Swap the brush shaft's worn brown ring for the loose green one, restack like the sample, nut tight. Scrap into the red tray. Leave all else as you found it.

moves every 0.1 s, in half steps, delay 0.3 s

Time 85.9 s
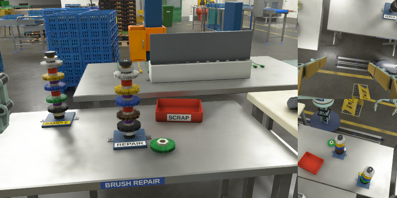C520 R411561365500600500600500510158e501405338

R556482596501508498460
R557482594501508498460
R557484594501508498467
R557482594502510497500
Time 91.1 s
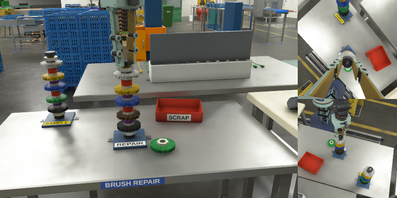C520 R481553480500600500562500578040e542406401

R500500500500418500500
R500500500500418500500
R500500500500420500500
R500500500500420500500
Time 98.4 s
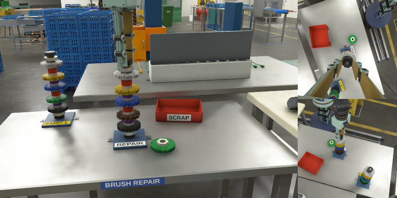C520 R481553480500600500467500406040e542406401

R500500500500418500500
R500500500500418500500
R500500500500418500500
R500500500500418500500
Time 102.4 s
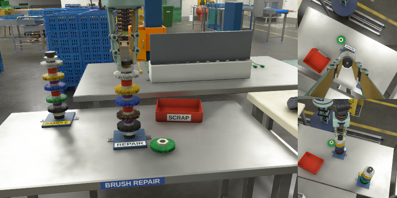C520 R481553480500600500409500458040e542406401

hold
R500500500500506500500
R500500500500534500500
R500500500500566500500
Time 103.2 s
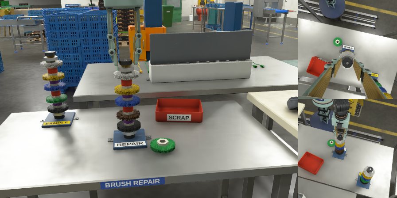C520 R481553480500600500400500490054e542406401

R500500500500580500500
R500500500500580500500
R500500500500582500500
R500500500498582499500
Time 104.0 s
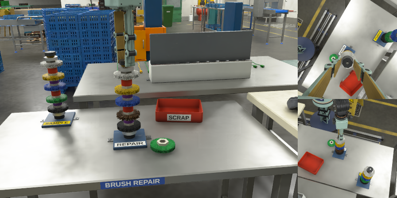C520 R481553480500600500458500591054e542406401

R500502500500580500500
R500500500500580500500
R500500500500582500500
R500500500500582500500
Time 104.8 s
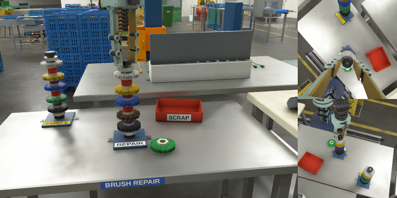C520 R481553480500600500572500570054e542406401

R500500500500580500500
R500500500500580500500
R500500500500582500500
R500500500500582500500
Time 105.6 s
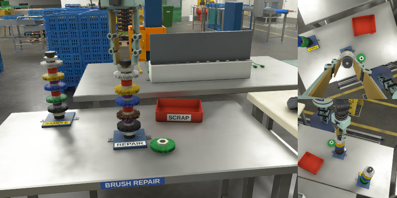C520 R481553480500600500590500456054e542406401

R500500500500582500500
R500500500500580500500
R500500500500580500500
R500500500500582500500
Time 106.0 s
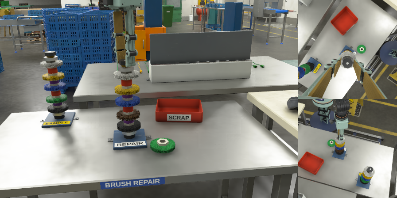C520 R481553480500600500548500412054e542406401

R500500500500582500500
R500500500500568500500
R500500500500536500500
R500500500500510500500
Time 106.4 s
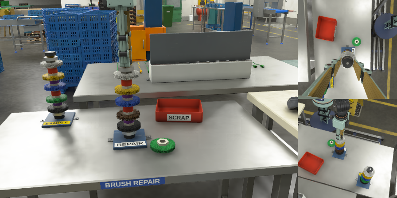C520 R481553480500600500488500401054e542406401

hold
hold
R498500499500498500460
R498500499500500500460
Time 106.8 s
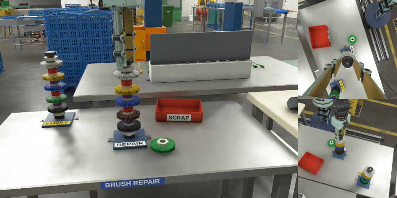C520 R481553480500600500464500407054e542406401

R500500500500500500460
R502500501500500500460
R502500501500500500490
R500500500500500500490
R500500500500486500490
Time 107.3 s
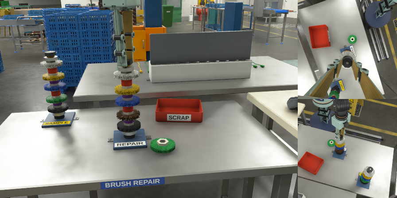C520 R481553480500600500465500406040e542406401

R500500500500456500500
R502500501500430500500
R502500501500420500500
R502500501500418500500
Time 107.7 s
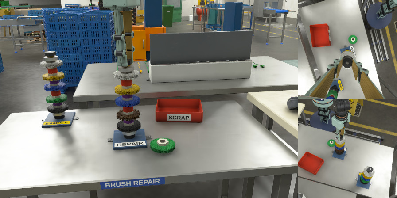C520 R481553480500600500473500404040e542406401

R502500501500418500500
R502500501500418500500
R502500501500418500500
R502500501500418500500
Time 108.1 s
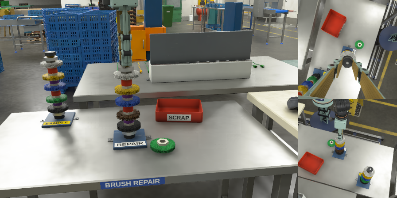C520 R481553480500600500532500405040e542406401

R501500503500418500500
R501500503500420500500
R501500503500420500500
R501500503500418500500
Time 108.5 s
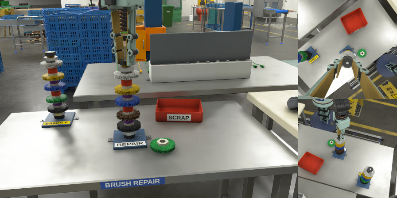C520 R481553480500600500581500441040e542406400

R501500503500418500500
R501500503500418500500
R501500503500418500500
R499500502500418500500
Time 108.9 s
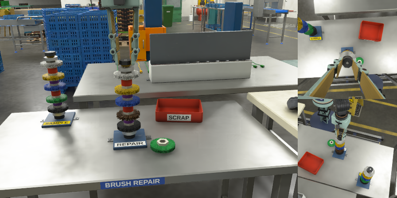C520 R481553480500600500600500498040e542406400

R499500502500418500500
R499500502500420500500
R499500502500420500500
R499500502500418500500
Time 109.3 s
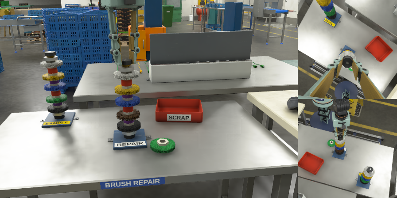C520 R481553480500600500582500557040e542406400

R499500502500418500500
R499500502500418500500
R499500502500418500500
R499500502500418500500
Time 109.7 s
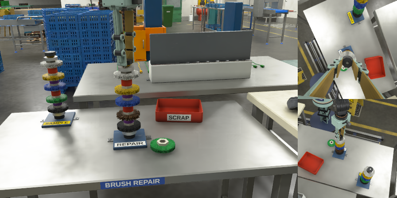C520 R481553480500600500535500594040e542406400

R499500502500418500500
R499500502500420500500
R500500500500420500500
R500500500500418500500
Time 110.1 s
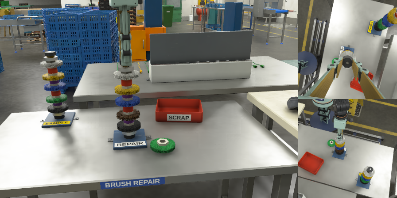C520 R481553480500600500474500597040e542406401

R500500500500418500500
R500500500500418500500
R500500500500418500500
R500500500500418500500
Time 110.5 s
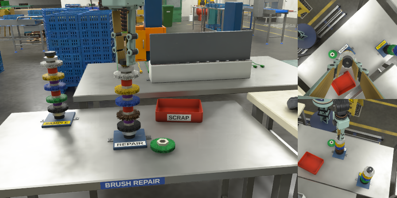C520 R481553480500600500423500564040e542406401

R500500500500420500500
R500500500500420500500
R500500500500418500500
R500500500500440500500
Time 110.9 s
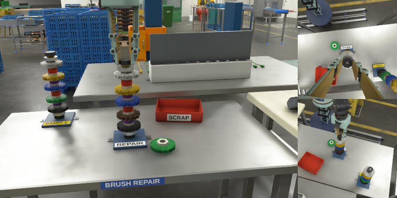C520 R481552480500600500400500508040e542406401

R500500500500474500500
R500500500500494500500
hold
R500500500500500500514
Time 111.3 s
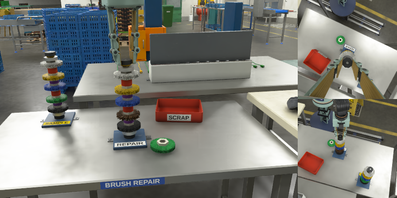C520 R481552480500600500409500459040e542406401

hold
hold
hold
hold
R500500500500522500500
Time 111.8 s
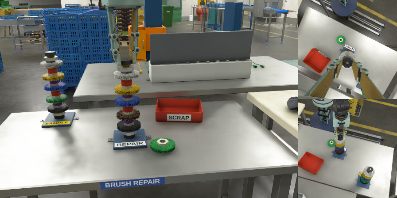C520 R481552480500600500409500459043e542406401

R500500500500554500500
R500500500500576500500
R500500500500582500500
R500500500500582500500
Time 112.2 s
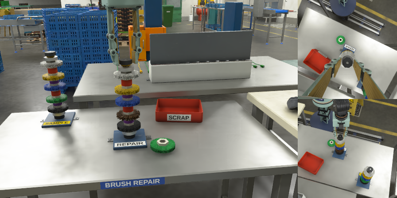C520 R481552480500600500407500464054e542406401

R500500500500580500500
R500500500500580500500
R500500500500582500500
R500500500500582500500
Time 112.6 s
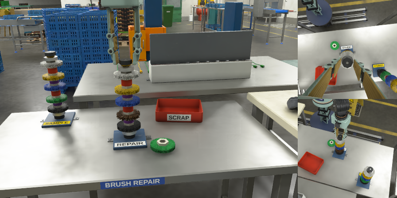C520 R481552480500600500403500523054e542406401

R500500500500582500500
R500500500500580500500
R500500500500580500500
R500500500500582500500
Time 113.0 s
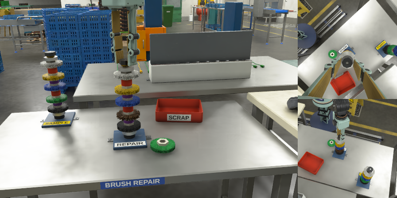C520 R481552480500600500434500575054e542406401

R500500500500582500500
R500500500500580500500
R500500500500580500500
R500500500500582500500
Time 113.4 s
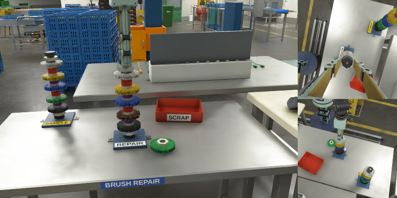C520 R481553480500600500489500599054e542406400

R500500500500582500500
R500500500500580500500
R500500500500580500500
R500500500500582500500
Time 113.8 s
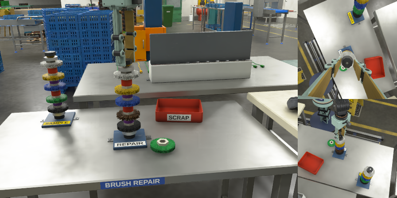C520 R481553480500600500548500588054e542406400

R500500500500582500500
R500500500500580500500
R500500500499580502500
R500500500499582502500
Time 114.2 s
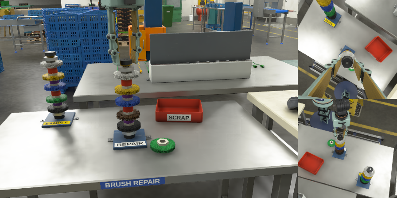C520 R481553480500600500590500543054e542406400

R500500500500582500500
R498500499500580500500
R500500500500580500500
R502500501500582500500
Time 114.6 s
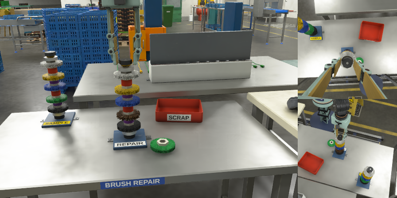C520 R481553480500600500599500484054e542406401

R500500500500582500500
R498500499500582500500
R500500500500580500500
R500500500500580500500
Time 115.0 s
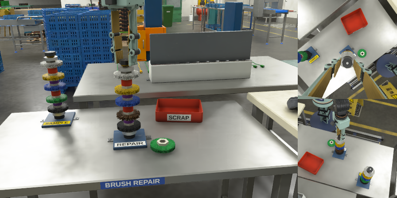C520 R481552480500600500571500430054e542406400

R500500500500582500500
R500500500500582500500
R500500500500576500500
R500500500500550500500
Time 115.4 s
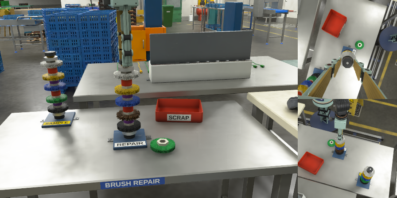C520 R481553480500600500518500402054e542406400

hold
R500500500500502500500
hold
R500500500500500500460
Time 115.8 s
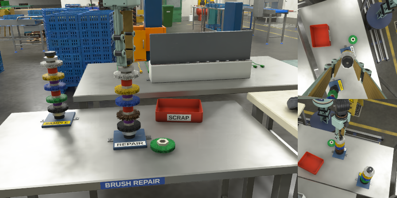C520 R481552480500600500466500406054e542406401

R500500500500500500460
R500500500500500500460
hold
R500500500500500500460
R500500500500500500490
R500500500500496500490
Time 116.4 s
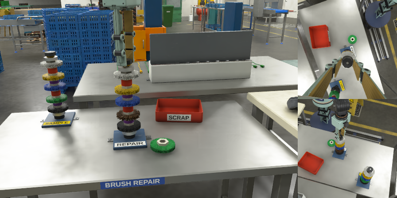C520 R481552480500600500465500407044e542406401

R500500500500468500490
R500500500500436500500
R500500500500422500500
R500500500500420500500
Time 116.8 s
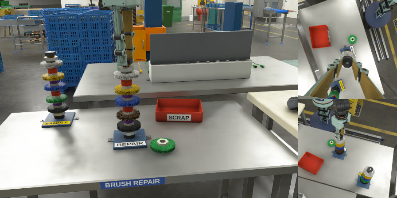C520 R481552480500600500465500406040e542406400

R500500500500418500500
R500500500500418500500
R500500500500418500500
R500500500500418500500
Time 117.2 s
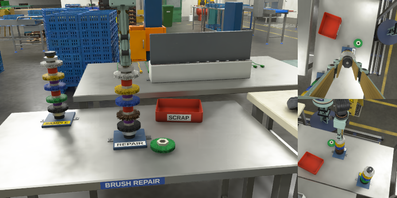C520 R481552480500600500518500402040e542406400

R500500500500420500500
R500500500500420500500
R500500500500418500500
R499500502500418500500
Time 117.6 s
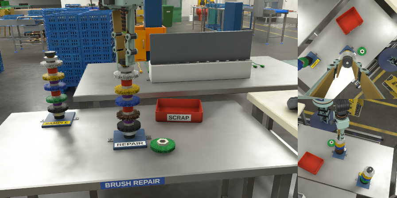C520 R481552480500600500572500431040e542406400

R499500502500418500500
R500500500500418500500
R500500500500418500500
R500500500500420500500
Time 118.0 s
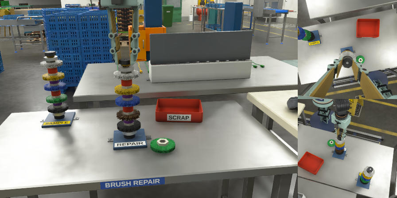C520 R481552480500600500599500485040e542406400

R499500502500420500500
R499500502500418500500
R499500502500418500500
R500500500500418500500
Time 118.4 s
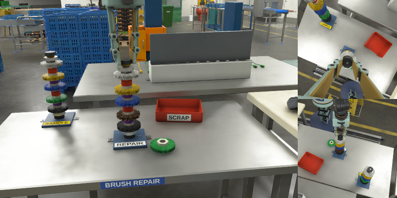C520 R481552480500600500590500544040e542406400

R500500500500418500500
R500500500500420500500
R500500500500420500500
R500500500500418500500
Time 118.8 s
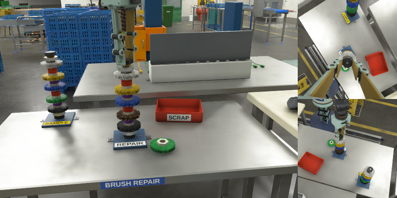C520 R481552480500600500547500588040e542406400

R500500500500418500500
R500500500500418500500
R500500500500418500500
R500500500500420500500
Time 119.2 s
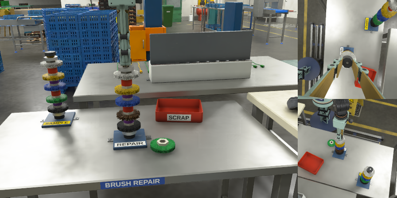C520 R481552480500600500488500599040e542406400

R500500500500420500500
R500500500500418500500
R500500500500418500500
R500500500500418500500
